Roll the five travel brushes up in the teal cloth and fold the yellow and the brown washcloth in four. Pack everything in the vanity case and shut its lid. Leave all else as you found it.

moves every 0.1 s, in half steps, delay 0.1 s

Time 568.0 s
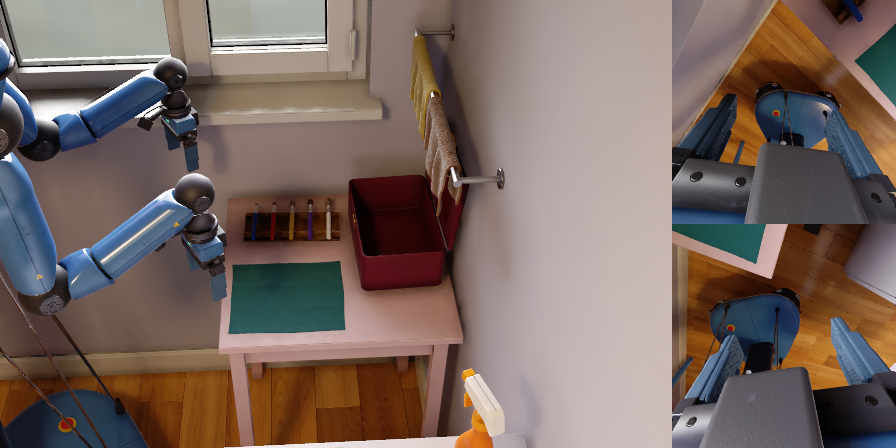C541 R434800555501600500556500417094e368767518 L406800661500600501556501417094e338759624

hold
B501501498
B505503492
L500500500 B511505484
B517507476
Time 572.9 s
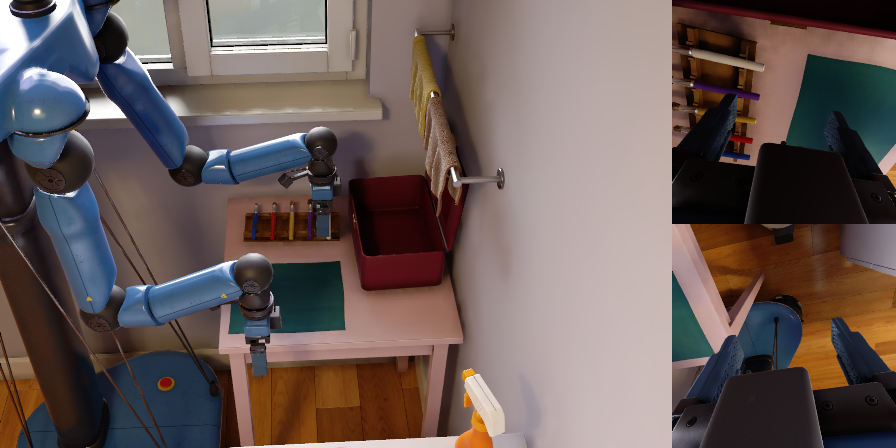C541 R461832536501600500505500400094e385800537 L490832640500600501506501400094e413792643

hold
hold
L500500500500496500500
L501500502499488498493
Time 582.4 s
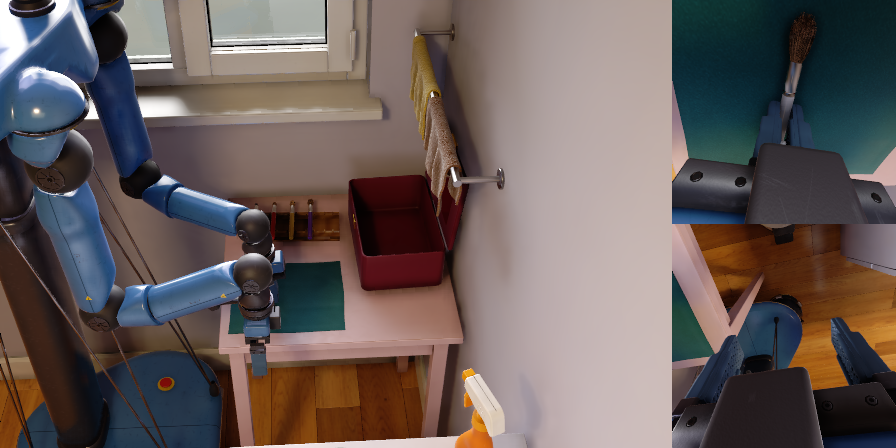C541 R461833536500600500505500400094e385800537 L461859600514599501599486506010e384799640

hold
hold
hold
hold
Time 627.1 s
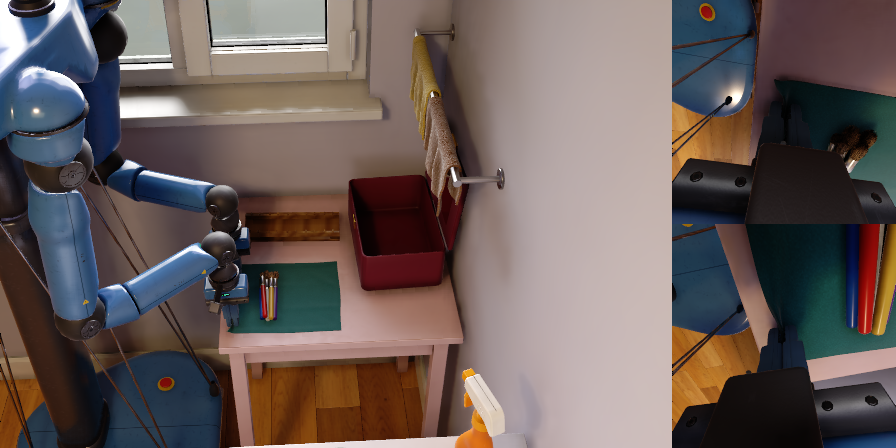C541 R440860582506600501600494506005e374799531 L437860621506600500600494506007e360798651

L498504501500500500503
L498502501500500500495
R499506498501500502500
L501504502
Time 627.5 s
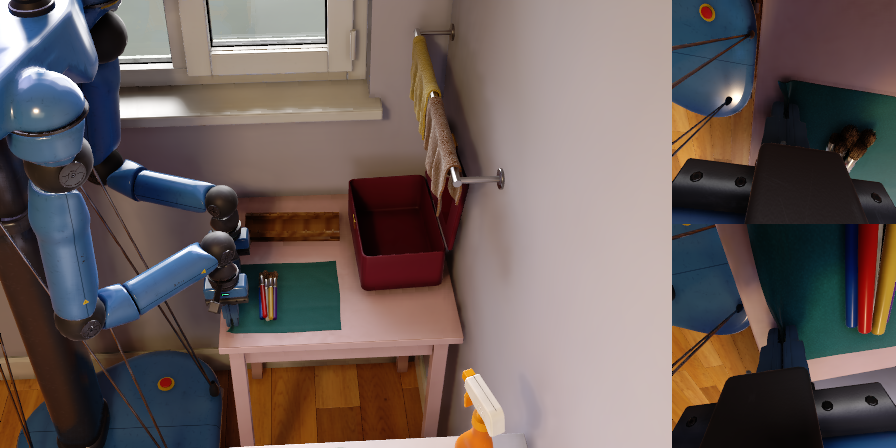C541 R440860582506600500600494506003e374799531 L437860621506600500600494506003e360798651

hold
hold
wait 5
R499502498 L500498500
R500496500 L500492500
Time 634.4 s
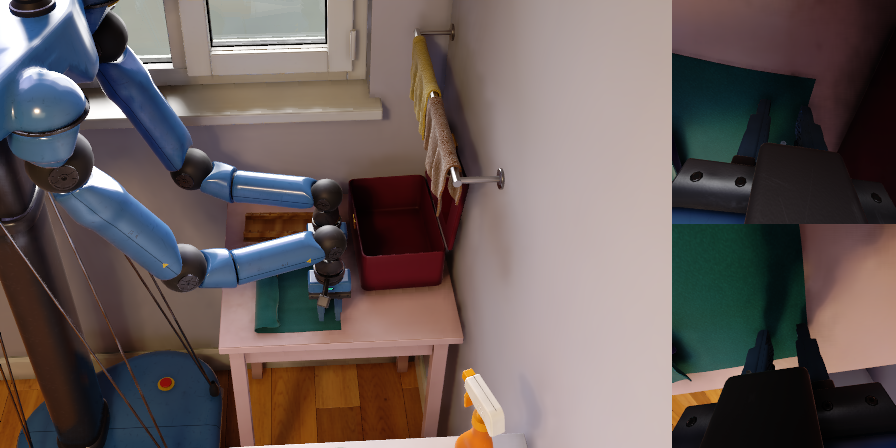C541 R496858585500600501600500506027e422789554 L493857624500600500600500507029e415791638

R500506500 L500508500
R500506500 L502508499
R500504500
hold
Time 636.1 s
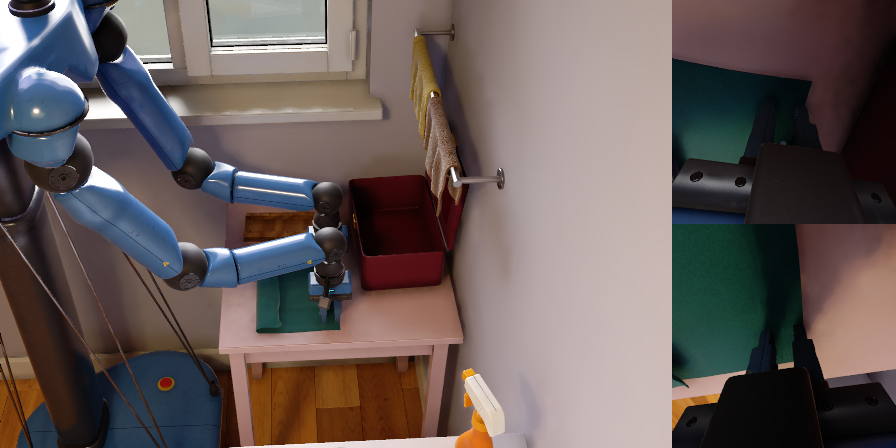C541 R496859585501600500600499506015e423788555 L494860624500600500600500506015e416790638

L498504501
R500506500
R500506500498500501494 L498504501501500502495
hold
L500506500498500501497
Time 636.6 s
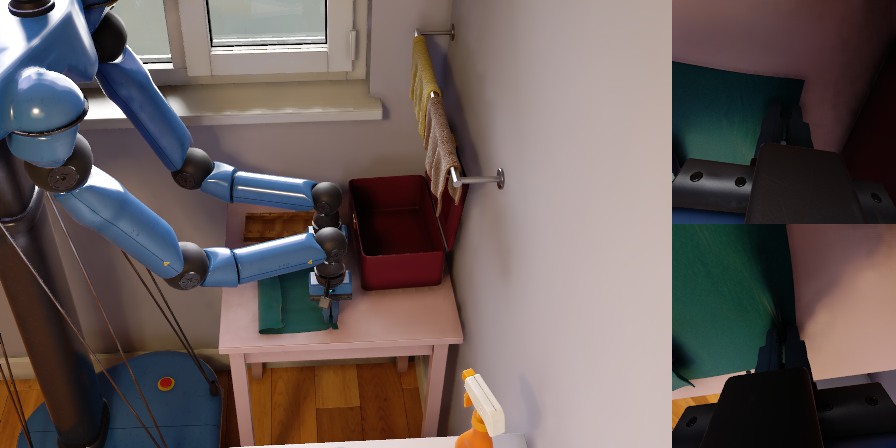C541 R496859585500600500600500506007e423788555 L494860624500600500600500506008e416790638

hold
L498504501501500502508
hold
hold
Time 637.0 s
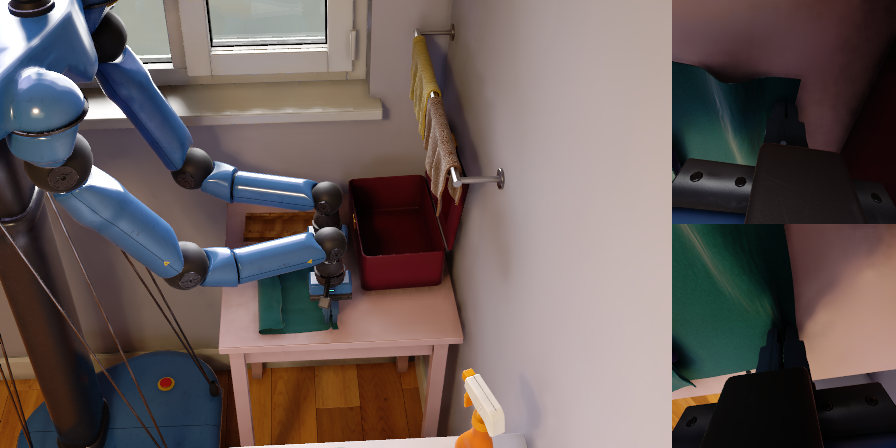C541 R496859585500600499600500506007e423788555 L494860624500600500600500506001e416790638

hold
R498506499500500500495 L500504500500498500495
hold
hold
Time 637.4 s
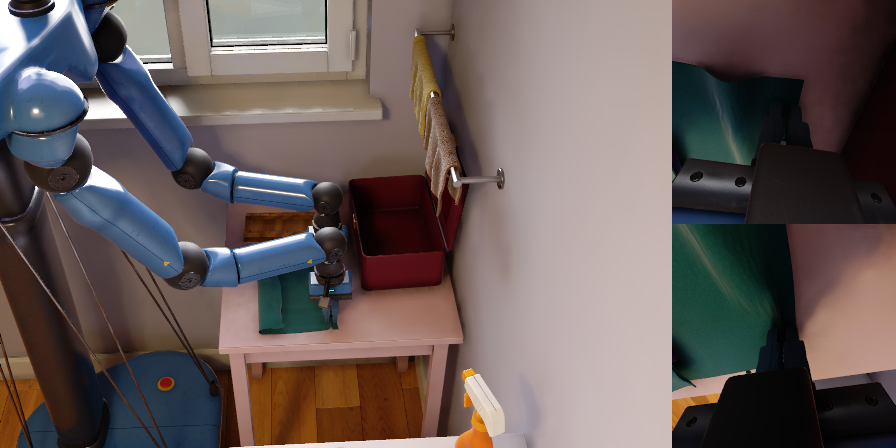C541 R496859585501600500600499506007e423788555 L494860624500600500600500506008e416790638

hold
hold
hold
hold
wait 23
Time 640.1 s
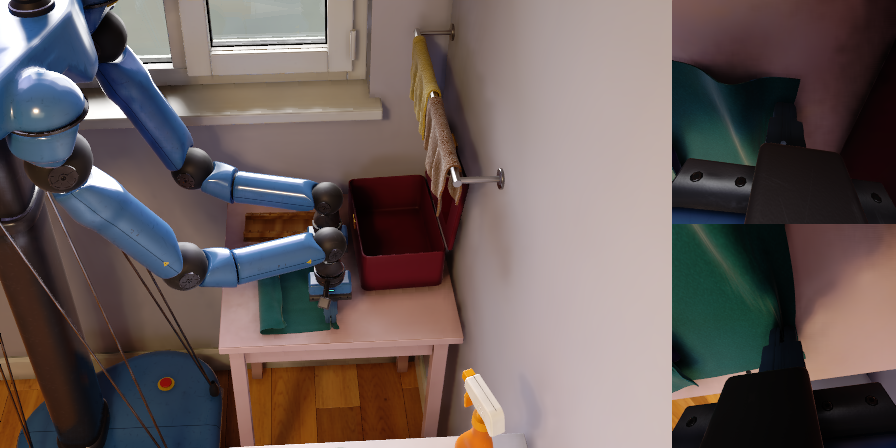C541 R496859585501600500600499506002e423788555 L494860624500600500600500506000e416790638

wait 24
L499498502498502501508
L501490502499502502514
L502490501
L502494499501500502523
hold
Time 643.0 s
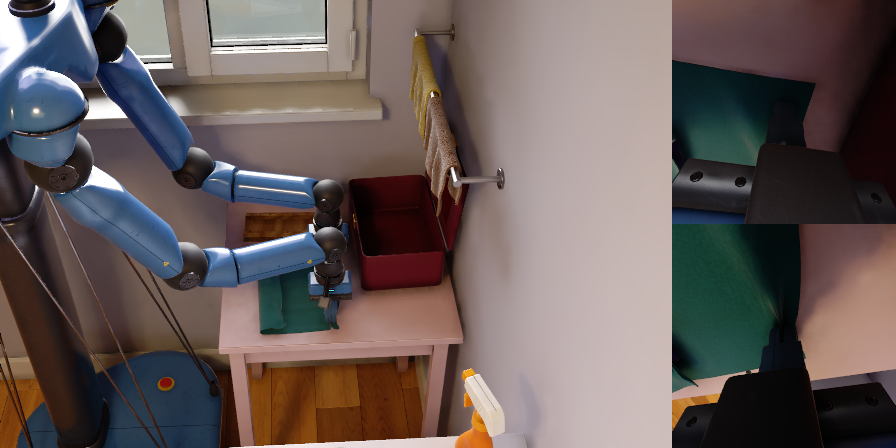C541 R496859585501600500600499506002e423788555 L494858624499600499600501506004e416790638

L502498499501500502513
L502500499501500504500
L500500500
L500500500499500502500
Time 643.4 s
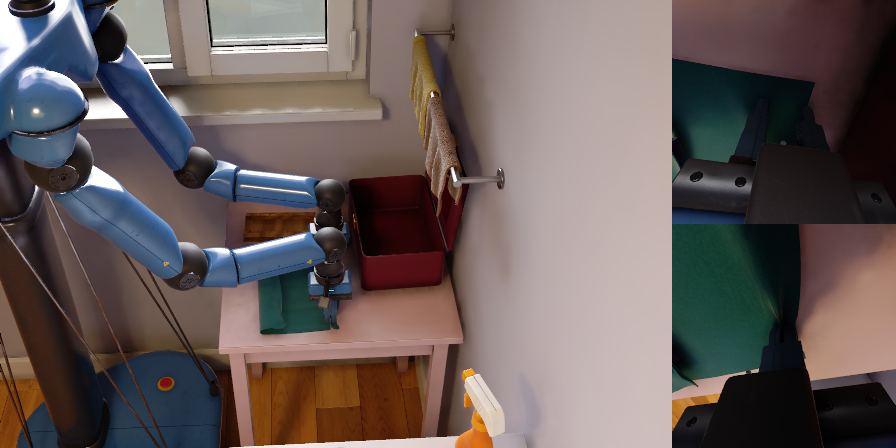C541 R496859585501600500600499506002e423788555 L494858624497600500600503506032e418789638

L500500500
hold
hold
L502500499501500498503
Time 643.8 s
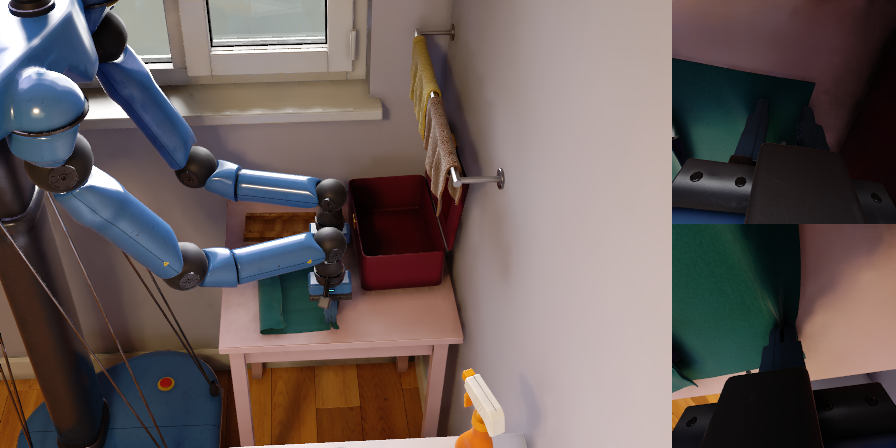C541 R496859585501600500600499506002e423788555 L494858624496600499600504506032e418789638

L504500501501500498507
L504502501
L504502499500498500503
L504500499499498498500
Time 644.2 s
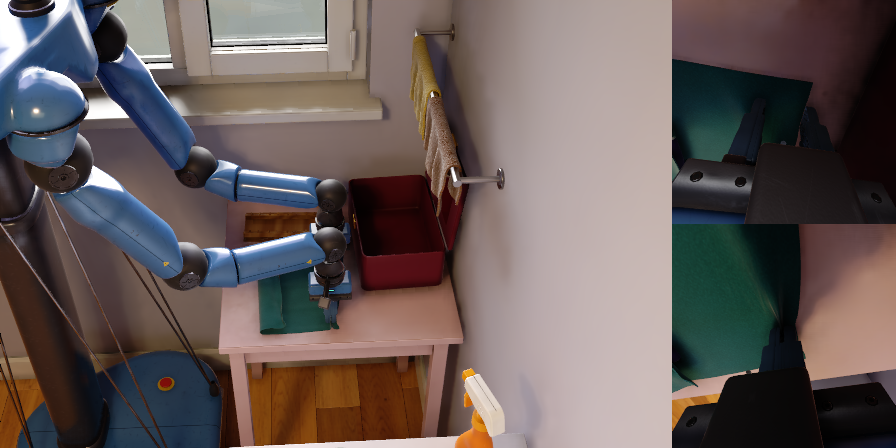C541 R496859585501600500600499506002e423788555 L494858624497600500600503506041e418789638

L504500499
L502506499
L502510499502500499500
hold
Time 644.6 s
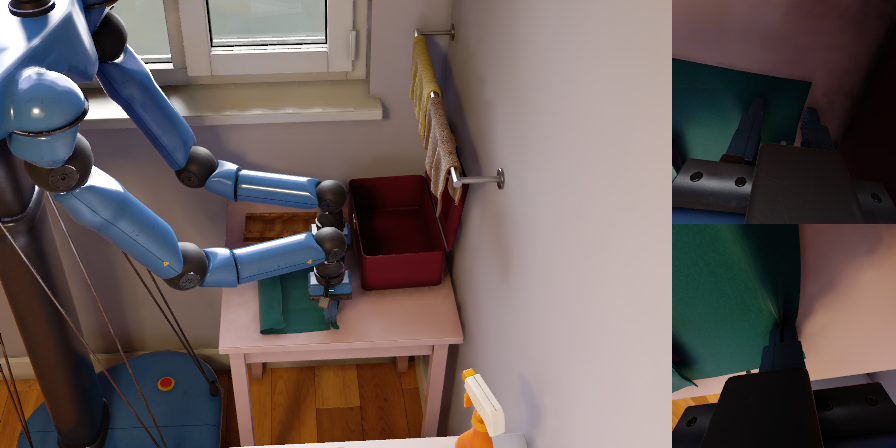C541 R496859585501600500600499506002e423788555 L495859624498600500600502506041e418789638

L500502500
hold
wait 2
L500504500
L500506500
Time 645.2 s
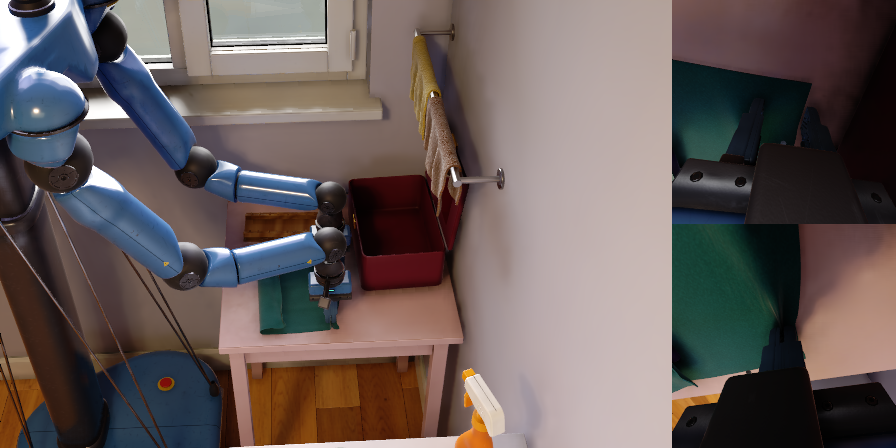C541 R496859585501600500600499506002e423788555 L495859624498600500600502506041e418789638

L500506500
L500508500500500500494
hold
R500508500
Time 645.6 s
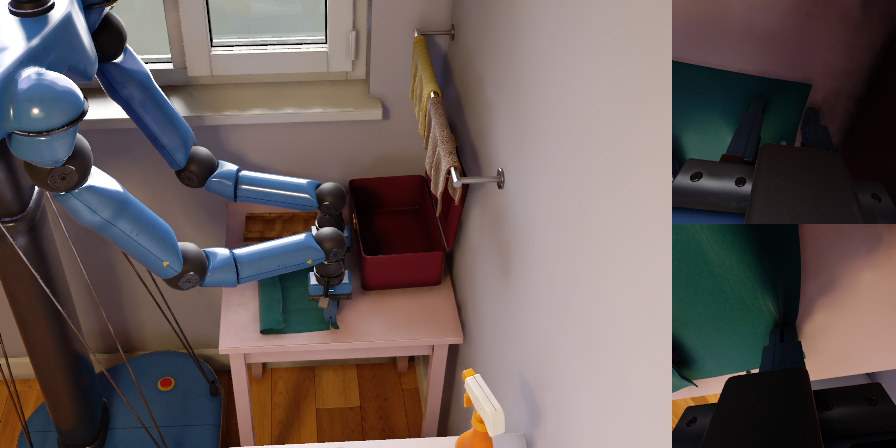C541 R496859585501600500600499506002e423788555 L495860624498600500600502506041e418789638

hold
L502506501
hold
L502506499499500498492
hold
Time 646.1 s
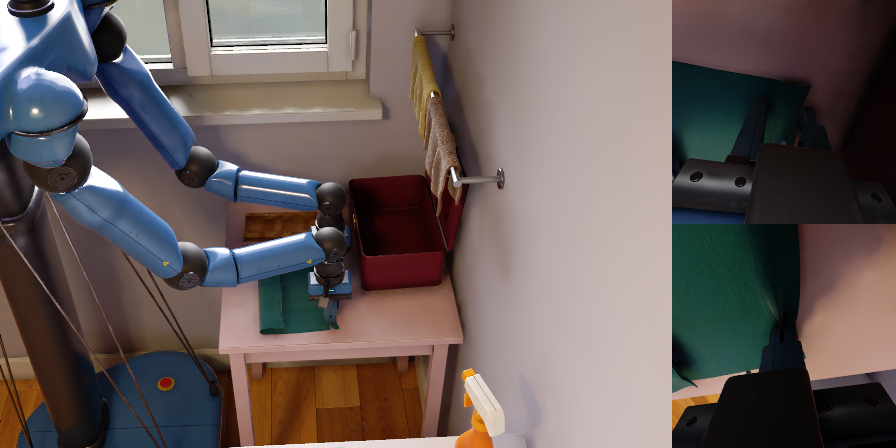C541 R496859585501600500600499506002e423788555 L495860624498600500600502506036e419789638

L502508501
hold
L502508499500500500493
hold
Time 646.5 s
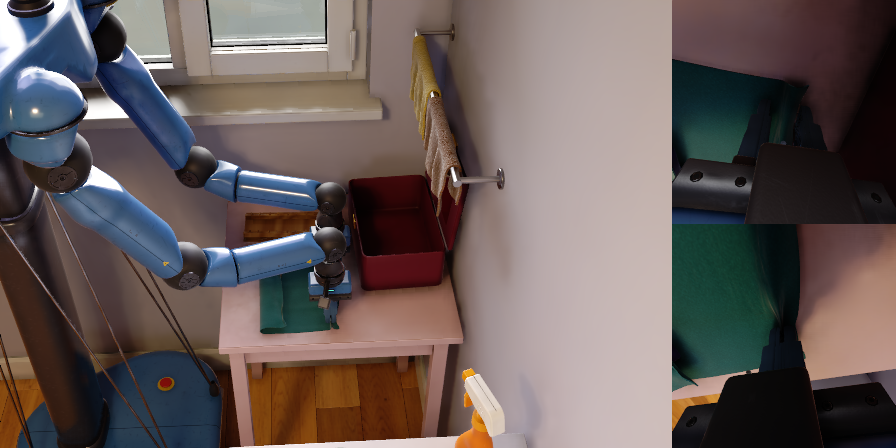C541 R496859585501600500600499506002e423788555 L495860624498600500600502506028e418789638

L502506501
R499508498501500502500
L502508501499500498492
hold
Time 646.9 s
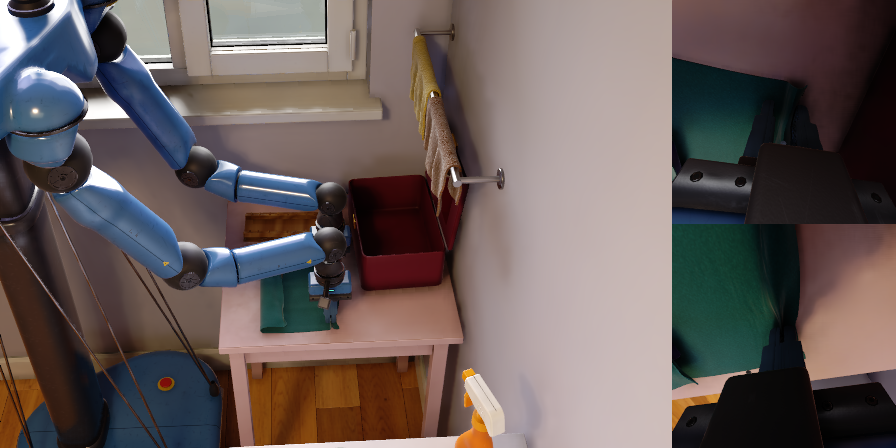C541 R496859585501600500600499506002e423788555 L495860624498600500600502506022e419789638

L500508500500500500500
hold
L501506502500500500495
hold
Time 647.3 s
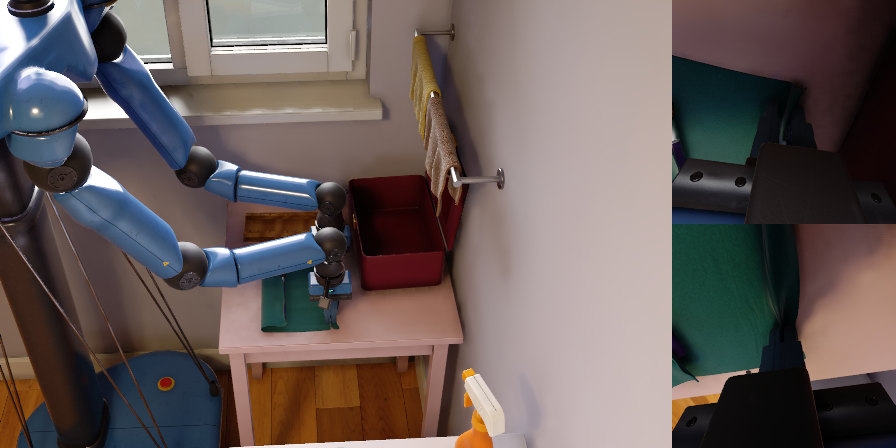C541 R496859585501600500600499506002e423788555 L495860624498600500600502506014e418789638

L502508499500500500497
hold
hold
hold
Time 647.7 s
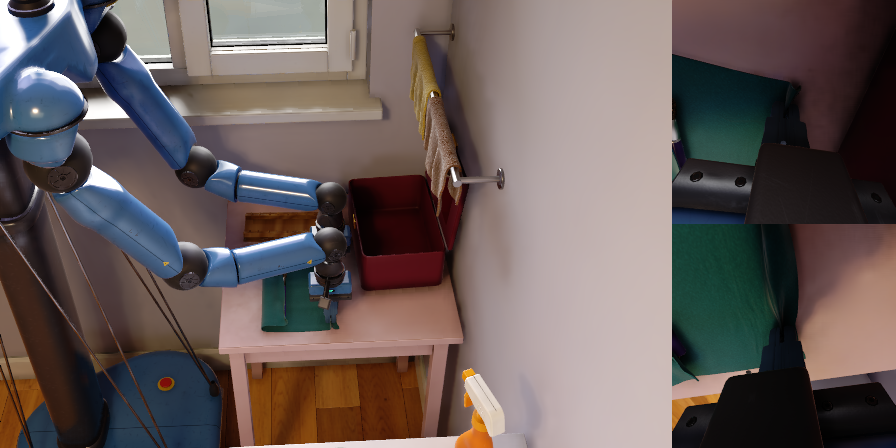C541 R496859585500600500600500506002e423788555 L495860624498600500600502506003e418789638

hold
hold
hold
hold
hold
L500506500
hold
L500508500
hold
hold
hold
hold
hold
hold
hold
hold
hold
hold
hold
hold
hold
hold
hold
hold
L500506500
hold
L500508500
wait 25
R498502501 L500500500499500498500
R496494501 L498492501
R492480502499500498500 L494478502501500496500
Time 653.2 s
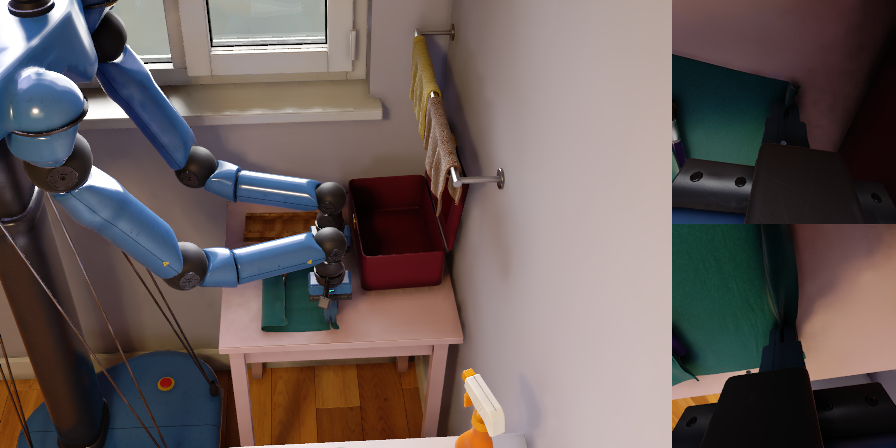C541 R496859585500600500600500506002e423788555 L495860624499600500600501506003e418789638

R490466501501500496500 L490464503500500494500
R485460500500500494500 L486458502500500492500
R484460500500500494500 L484458500500500492500
R482460501500500494500 L481458499500500494500
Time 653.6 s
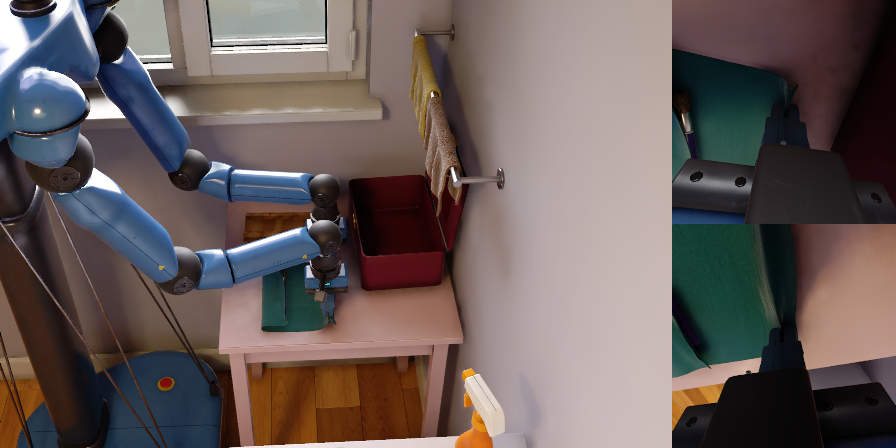C541 R494853585503600500600497506002e419790553 L493853625503600500600497506003e413792639

R479464499500500494500 L479460499500500494500
R477466500500500494500 L477464500500500494500
R475468500500500494500 L473466499500500494500
R471470499500500494500 L468468498502500493500
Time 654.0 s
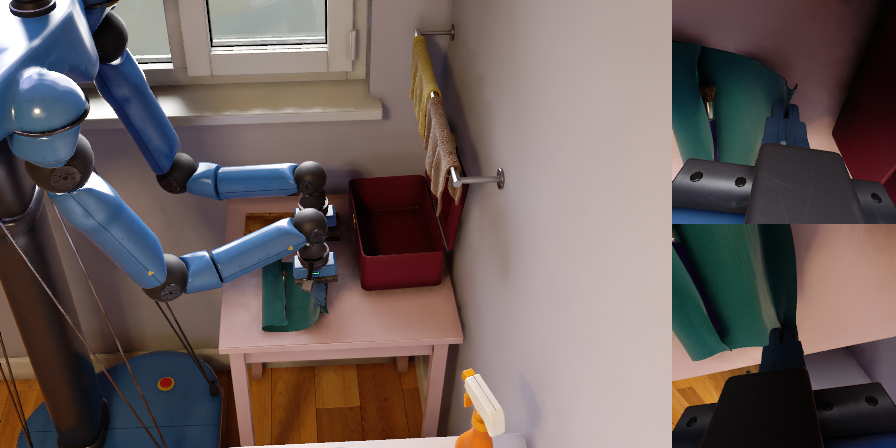C541 R490845585509600501599491506002e412793551 L488844625509600500599491506003e405795639

R468472498500500494500 L467472499502500493500
R467476499500500494500 L465476499500500494500
R465480499500500494500 L462480498500500494500
R463484500500500494500 L460484498500502494500
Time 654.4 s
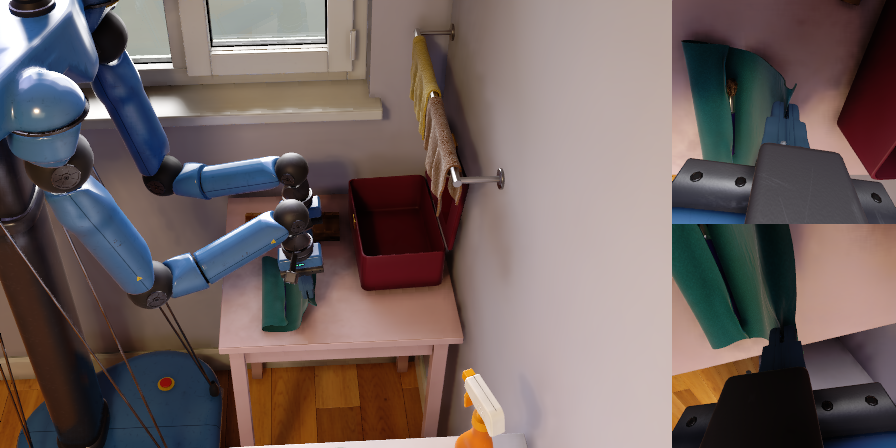C541 R483839585514599501599486506002e405796549 L481838624514599501599486506003e397797640

R460488498500500494500 L458486499500500494500
R458492499500500494500 L458488499500500494500
R458494499500500494500 L456492497500500494500
R460498498500500494500 L456498497500500494500
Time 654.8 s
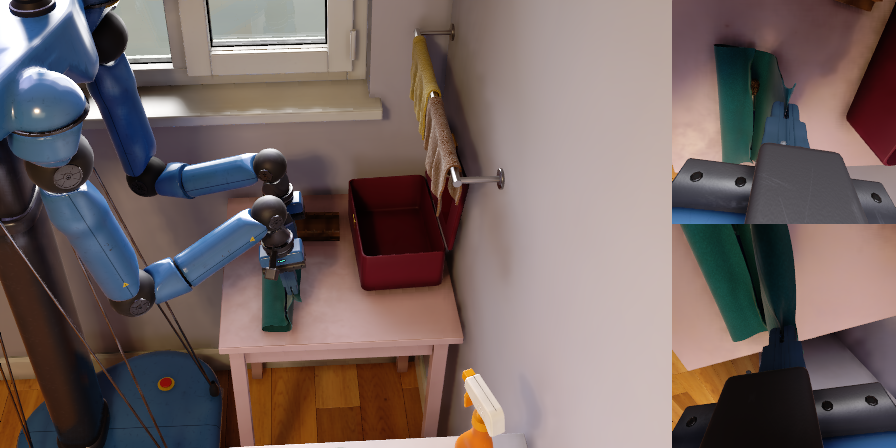C541 R474836585519598501598481506002e396798545 L472834624519598501598481506003e387799642

R460502498500500494500 L458504499500500494500
R460508498500500494500 L458508499500500494500
R460512498500500492500 L458512497500500494500
R460514498500500492500 L458516497500500494500
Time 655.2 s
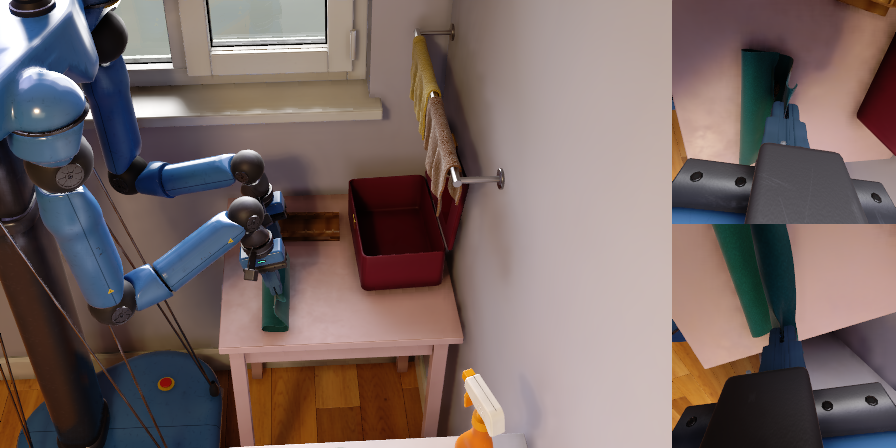C541 R465836584524597501597476506002e387800541 L463835624524597501597476506003e375800645

R460516498500500494500 L460518498500500494500
R462518498500500494500 L462520498500500492500
R465522499500500494500 L462524498500500492500
R467526499502500491500 L465526499500500492500
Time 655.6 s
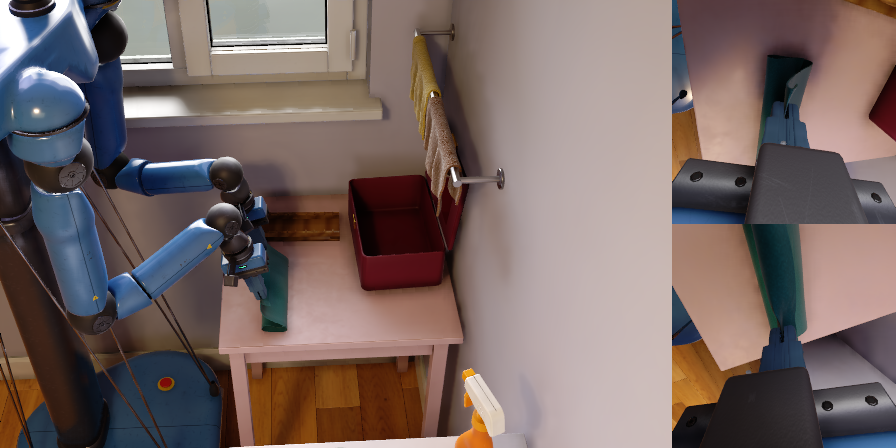C541 R456840584529596501595471506002e378800534 L454839623530595502595470506003e363799650

R467528499502500491500 L467528499500500492500
R468528498500500492500 L469530500500500492500
R473530499500500494500 L471532499500500494500
R477532500502500493500 L475534498500500494500
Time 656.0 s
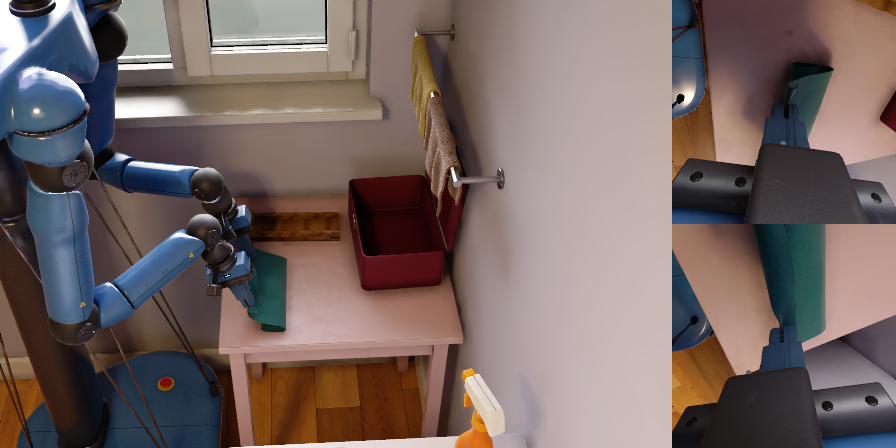C541 R449846584535594502593465506002e372799527 L446845623536593502593464506003e353796655

R480530501502500493500 L479532499500500494500
R485524500500500494500 L485526500500500494500
R492516500 L492516500
R496508499 L496508499
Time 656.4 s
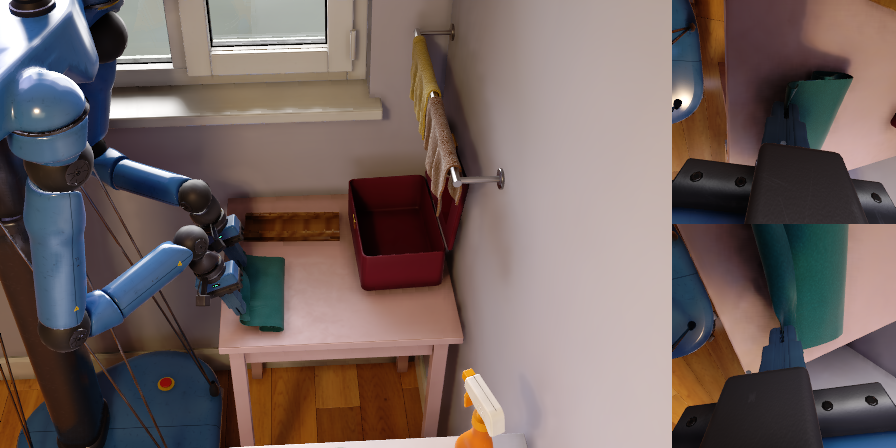C541 R445852584540592502592460505002e369798522 L442852623540592502591460506003e348794660

hold
hold
hold
hold
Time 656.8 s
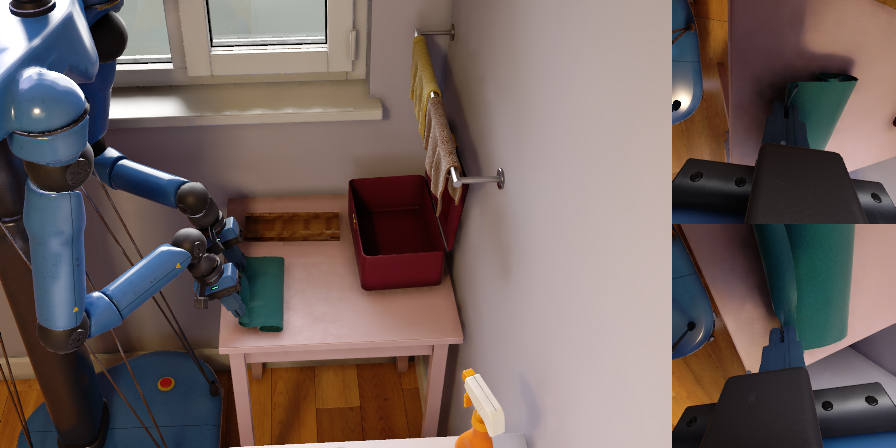C541 R444853584540592502591460505002e368797522 L441853623540591502591460505003e348794661

hold
hold
hold
hold
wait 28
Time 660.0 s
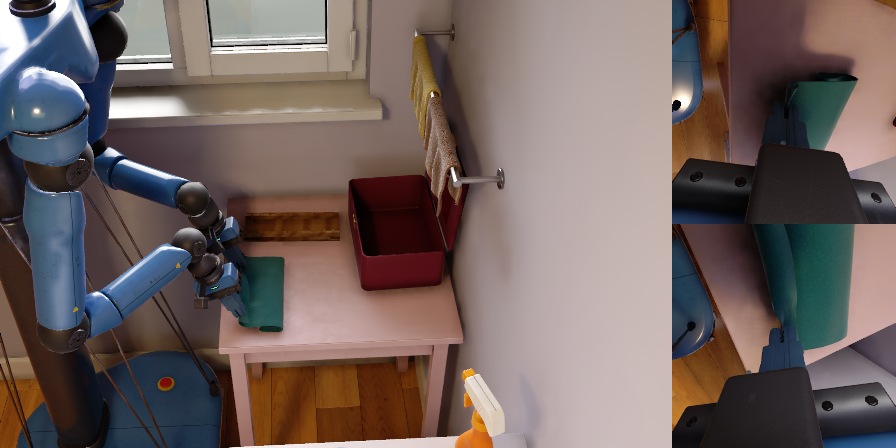C541 R444853584540592502591460505002e369797522 L441853623540591502591460506003e348794661

hold
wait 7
R500502500499500498510 L500502500500500500506
R500504500500500500513 L500504500500500500512
R498504501 L498504501
